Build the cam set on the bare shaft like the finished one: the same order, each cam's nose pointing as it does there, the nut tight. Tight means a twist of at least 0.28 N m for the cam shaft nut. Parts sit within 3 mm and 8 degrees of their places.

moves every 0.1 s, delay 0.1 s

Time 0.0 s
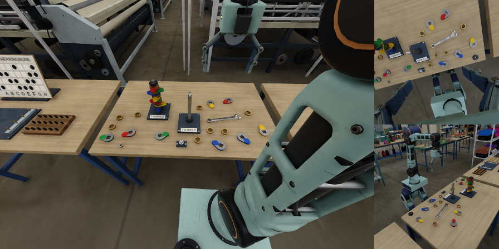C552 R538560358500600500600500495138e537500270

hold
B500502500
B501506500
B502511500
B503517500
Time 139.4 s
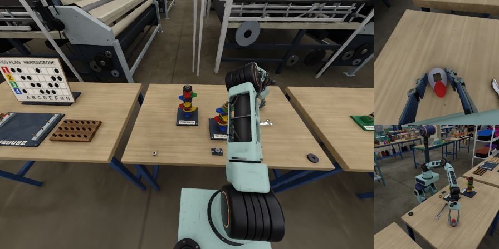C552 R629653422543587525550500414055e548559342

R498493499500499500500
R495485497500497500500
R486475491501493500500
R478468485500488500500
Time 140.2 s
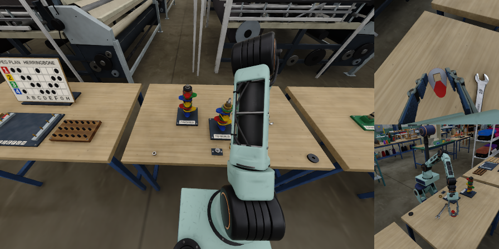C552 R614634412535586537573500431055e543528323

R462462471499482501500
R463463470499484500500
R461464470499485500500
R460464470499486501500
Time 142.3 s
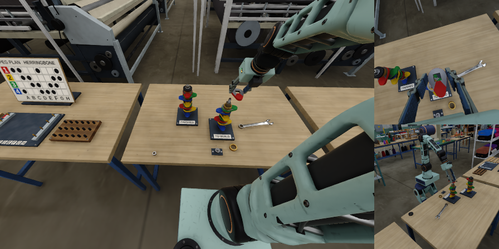C552 R563591374502587550600500496055e541499260

R485500493
R500499499
hold
hold
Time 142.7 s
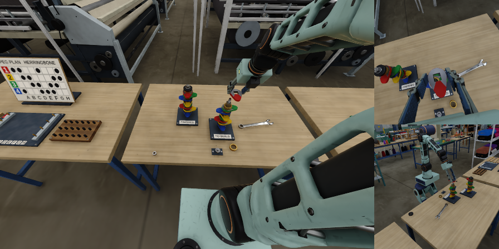C552 R562591374502587550600500496055e541499259

hold
hold
hold
R500500500
Re500495503
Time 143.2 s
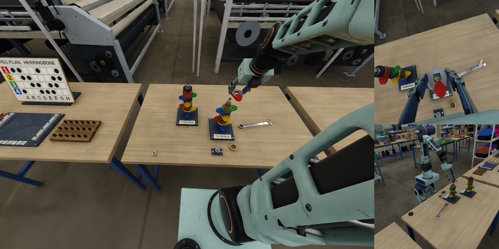C552 R562591374502587550600500496055e541499259

R500500500e500490505
Re499486507
Re499484508
Re499483509
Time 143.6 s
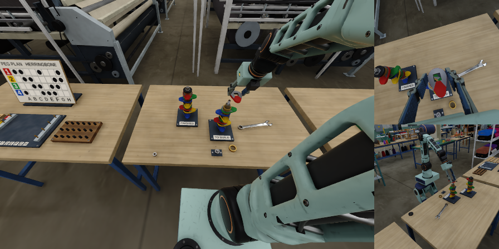C552 R562594374502587550600500496055e541499260

Re500483509
Re500484508
R499499500e499487507
Re499491505
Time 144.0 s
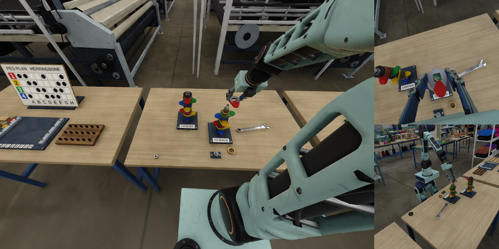C552 R562602374502587550600500497055e541499264

hold
hold
hold
hold
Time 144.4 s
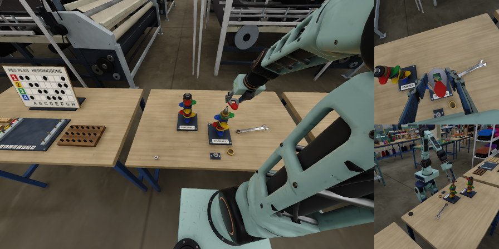C552 R562605374502587550600500496055e541500266

R493499496
R486500493
R483505492
R485510493
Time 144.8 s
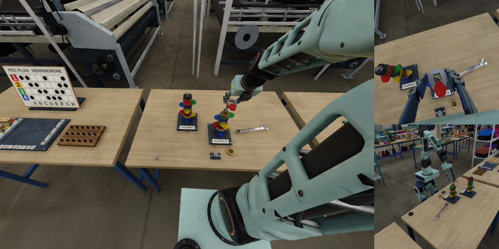C552 R558605372502587550600500496055e541499263

R491516496
R497518498
R499517500
R500513500
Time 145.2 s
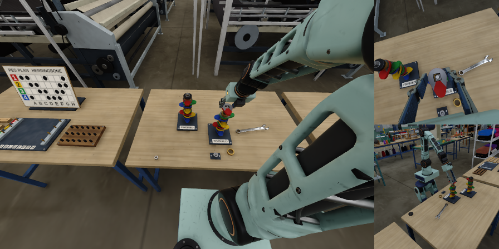C552 R555613371502587550600500496055e540500266

R500513499
R500513499
R500511500
R500508500
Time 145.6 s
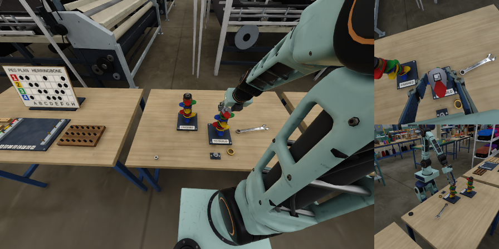C552 R555618370502587550600500496055e539500270

R500505500
R500503500
hold
hold
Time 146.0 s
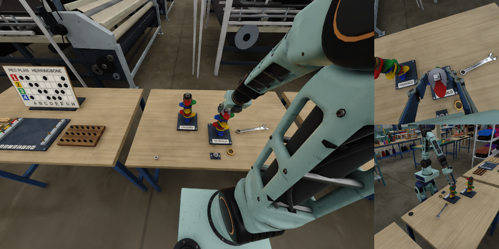C552 R555620371502587550600500496055e539500272

R500500500500500500517
hold
hold
hold
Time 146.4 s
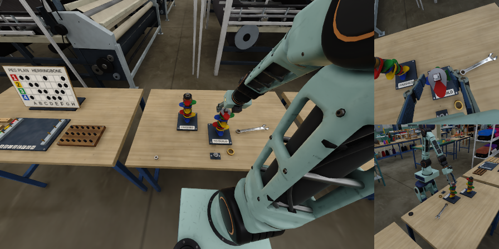C552 R555620371502587550600500496072e539500272

R500501498
R499500492
R499501483498500500500
R499507472495500500500
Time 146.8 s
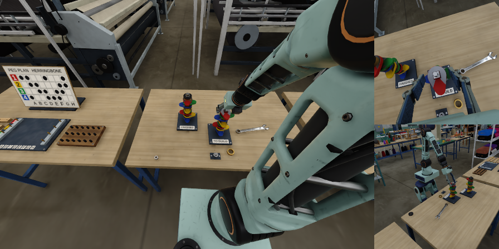C552 R555620368502587549600500496072e539500271

R500517462491500501500
R503529460486500501500
R506540461482501501494
R512547466480501501500
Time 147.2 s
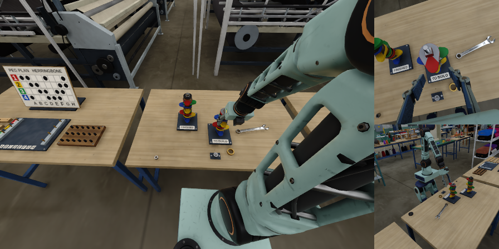C552 R556632350501595532600500496072e539500272

R518548471481500501500
R522545476484500501500
R521538480487500500500
R516528482491500500500
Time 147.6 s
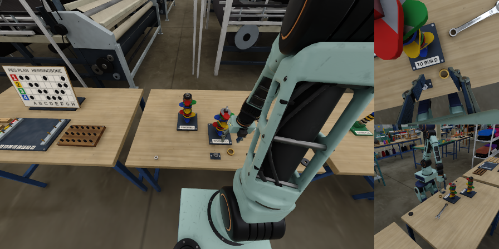C552 R565651339500600507600501496066e541507294

R510519487494500500500e509510520
R505511491496500499500e506506512
R503506496e502503506
R501502498499500500500
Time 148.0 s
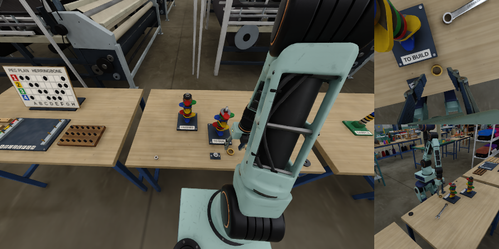C552 R568658335500600501600500496066e543510300

hold
R500500500
hold
hold
R500509500
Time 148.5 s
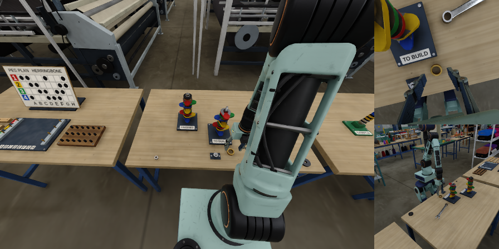C552 R568658335500600500600500496066e544510300

R499517501
R500521501
R500520500
R500515500
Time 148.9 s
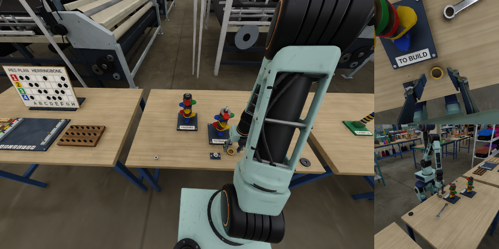C552 R568665335500600500600500496066e546514306

R500509501501500500471
hold
R500501500500500500500
hold
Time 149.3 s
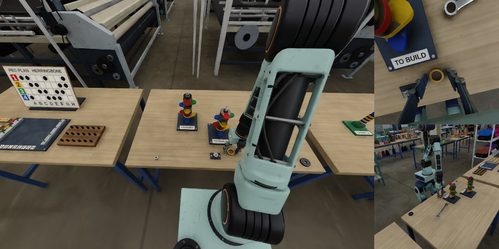C552 R568668335500600500600500496045e548516309

hold
hold
R500499500
R500492500
R501482502
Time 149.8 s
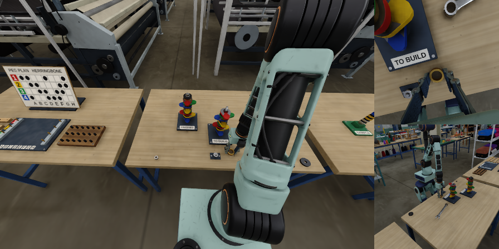C552 R568668335500600500600500496040e547516308

R503469506
R505457512
R505448517
R505442520
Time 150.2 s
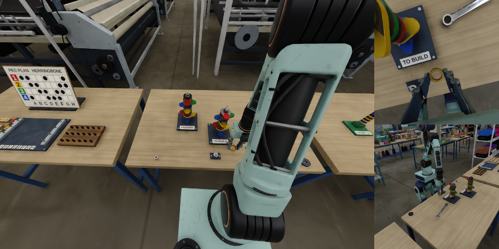C552 R569653339500600500600500496040e542508296

R503440521
R501440523
R497442526
R495443531
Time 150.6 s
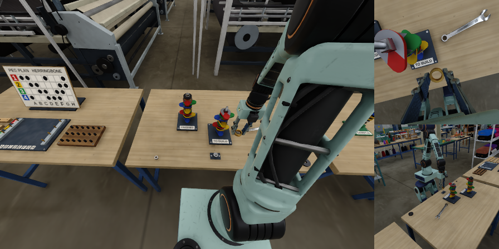C552 R570627348500600500600500496040e540503284

R491451536
R487460541
R485474542
R485486539
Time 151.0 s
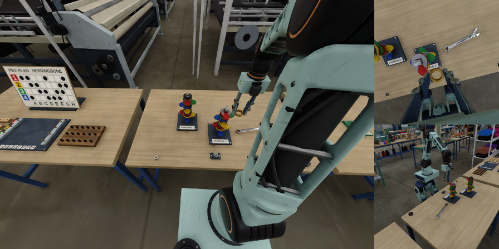C552 R565607364500600500600500496040e538505288

R488495530
R492500519
R496501510e495504508
R498501505
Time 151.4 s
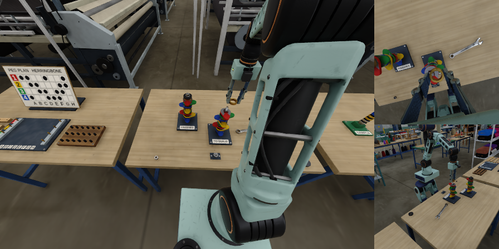C552 R561605374500600500600500496040e537507294

hold
R500500501
hold
hold
hold
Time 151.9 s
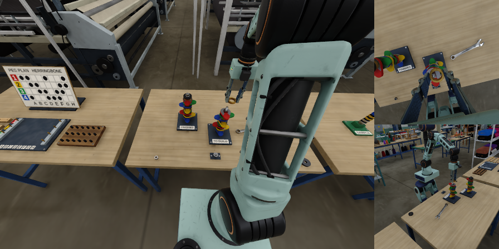C552 R560605376500600500600500496040e536508296

R494501494
R488502489
R487508488
R490515491
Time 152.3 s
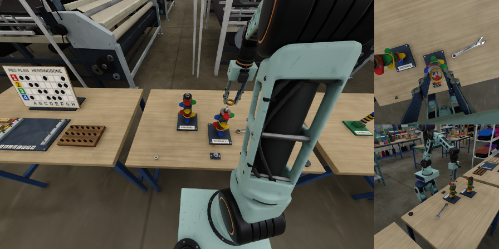C552 R557606373500600500600500496040e535506293

R495519496
R498519499
R500516500
R500513500
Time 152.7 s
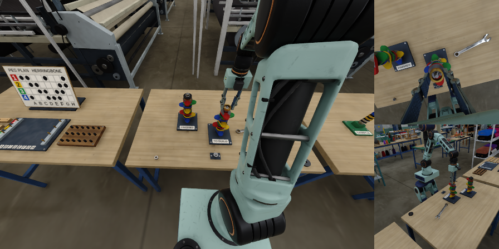C552 R555614371500600500600500496040e534507294

R500511500
R500509499
R501506500
R500503500
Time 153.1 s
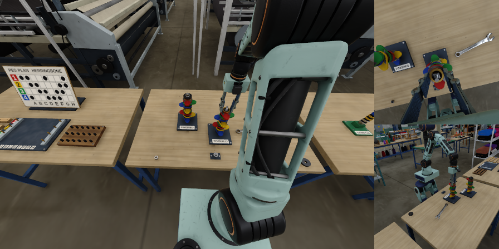C552 R555618371500600500600500496040e534508296

hold
hold
R500502500500500500517
hold
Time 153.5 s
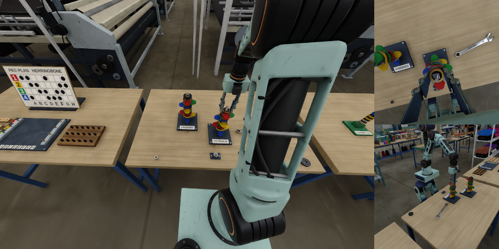C552 R555618371500600500600500496042e534508296

hold
hold
hold
hold
R501497497
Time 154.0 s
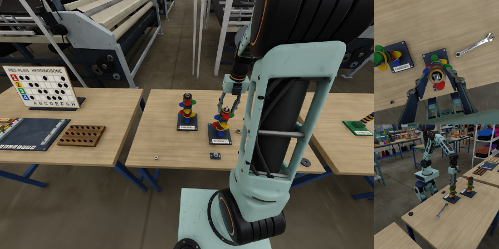C552 R555619371500600500600500496058e534508296

R501492492
R506487483500501500500
R515486474500503500500
R528491469500504500500
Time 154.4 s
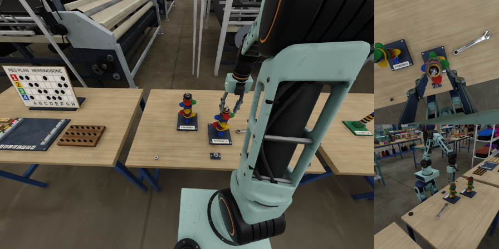C552 R558614364500600501600500494058e536505289

R540499467499505500500
R548509470499506500508
R552517474500505500500
R554522479500504500510
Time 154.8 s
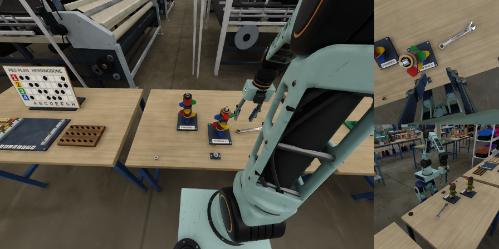C552 R578617351500600501599500486066e541503285

R553525483499503500500
R553527485499503499503
R554527484500503499500
R554526483501503499500
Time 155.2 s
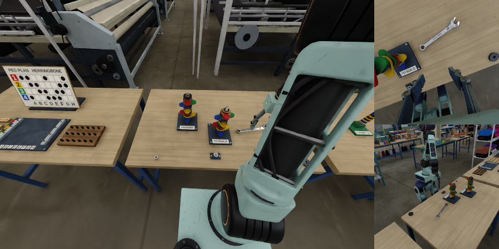C552 R602629344499600500598501482074e550508295

R555525483
R554525483500502499500
R554524481500503499500e533521519
R554524480500503499500
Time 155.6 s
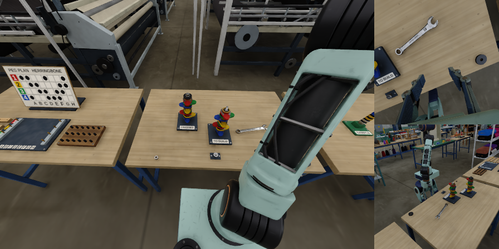C552 R623639337499600500598501478074e560514302

R553523481500503499500
R553523480500503499500
R553522480501503499500
R551521480501503499500
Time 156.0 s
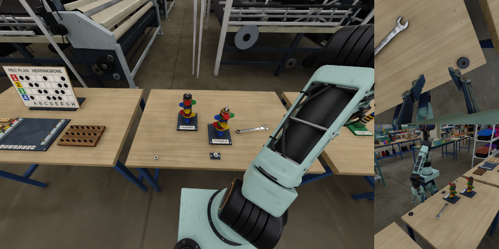C552 R649650328499600500596501474074e582528307

R547519482
R538516485500502499500
R527511489500502499500
R517506494
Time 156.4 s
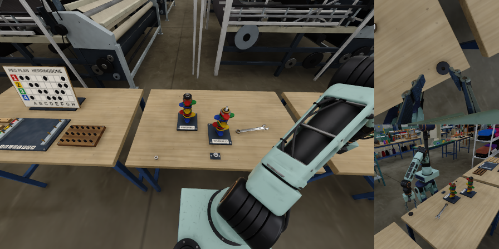C552 R666657321499600500596501471074e595538306

R510503497
R504502498
hold
R500500500
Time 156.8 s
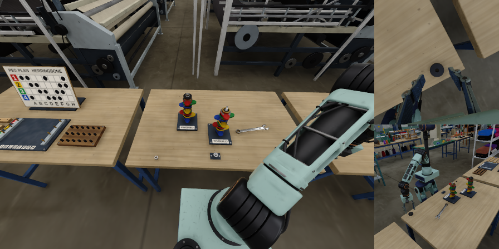C552 R669658320500600500596500471074e597540305

R500500501500501500500
hold
R500500500500500500500
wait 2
R501508500
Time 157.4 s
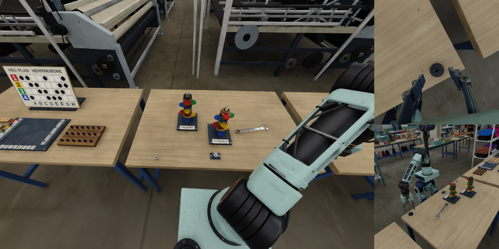C552 R669658320500600500595500470074e597540305

R501516500
R501521500
R501520500
R500514500e503509504
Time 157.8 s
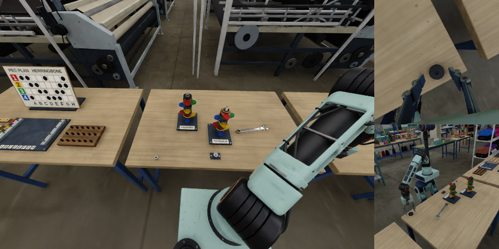C552 R669664320500600500595500470074e599543306

R500508500500500500471e501506504
R500503500
hold
hold
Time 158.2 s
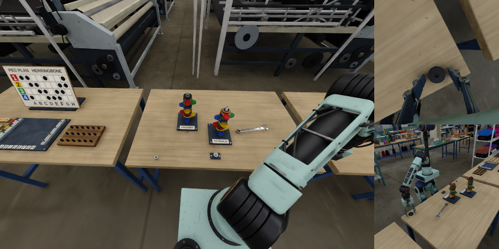C552 R669668320500600500595500470059e600546307

hold
hold
R499500501
R497495502
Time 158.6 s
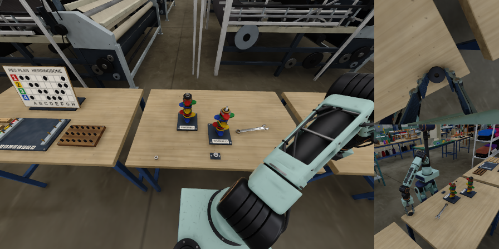C552 R669668320500600500595500470049e599546307

R494488504
R485480509
R474475515
R463472523
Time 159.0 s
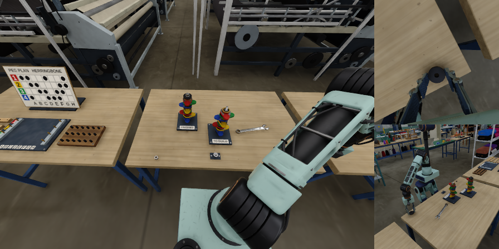C552 R666664322500600500595500470049e596542308

R456470528
R452470530
R453471529
R454470529
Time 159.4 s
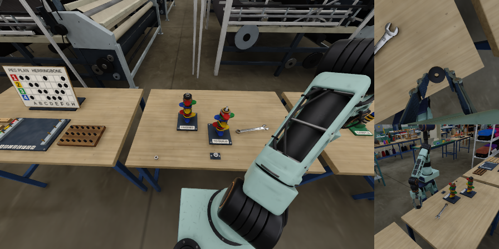C552 R648651333501600500595499470049e580529310

R454468529e461479499
R455466526
R455465524
R453466523
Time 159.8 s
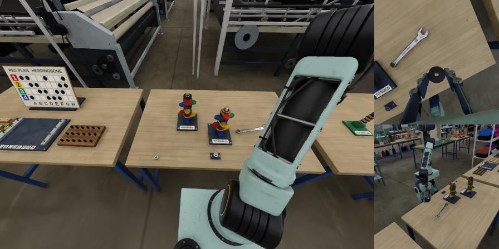C552 R625635346500600500595500470049e559517307

R450470522
R448473522
R448474522
R448475523
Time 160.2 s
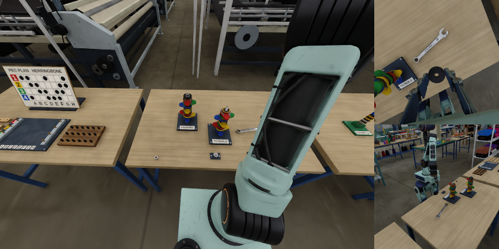C552 R606624355500600500595500470049e550512302

R448476524
R447477524
R448478523
R455481520
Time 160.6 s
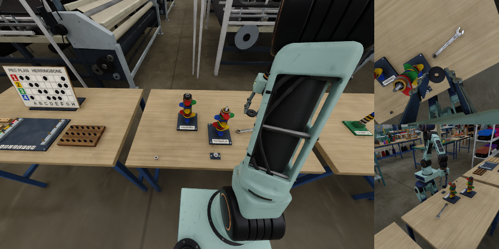C552 R580612366500600500595500470049e539508295

R464485516
R476489511500500500500
R484493507
R491496504e494501501
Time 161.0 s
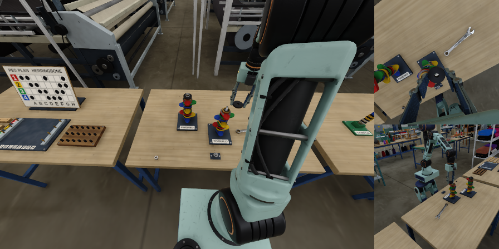C552 R567607372500600500595500470049e536507295

R496498502
hold
hold
R500500500
